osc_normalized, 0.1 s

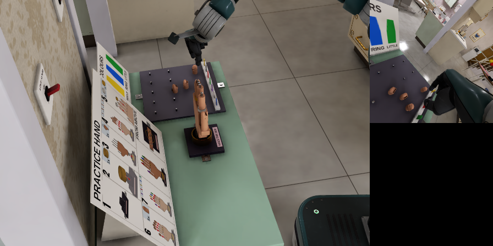R 577 -241 96, -5 -8 -100, 41 -91 5, 12, tips 15 27 125, 15 66 125, 6 43 74, -10 41 65, -21 39 59. Base. Camera 527 902 905, 6 -72 -69, -100 -3 -6

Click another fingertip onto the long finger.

[0.008, -0.084, -0.068, 0.030, -0.023, -0.067, 0.74, 0.000, 0.000, 0.000, 0.000, 0.000, 0.000, 0.000, 0.000, 0.000, 0.000, 0.000, 0.000, 0.000, 0.000, 0.000, 0.000, 0.000, 0.000]
